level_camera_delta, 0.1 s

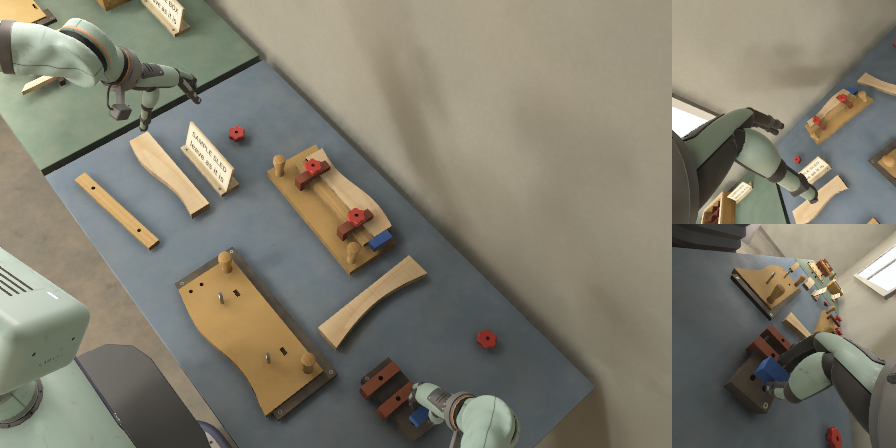R 215 1166 313, 0 100 0, -63 0 77, 17, tips 13 23 104, 19 51 106, 3 52 105. L -232 825 704, 0 100 0, -76 0 -65, 81, tips 13 10 103, 18 -89 104, 3 -90 105. Base. Camera 2066, 4 86 52, 100 -5 0

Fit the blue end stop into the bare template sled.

R500462500500500500485t502519494i498487494m500493497 L500500500
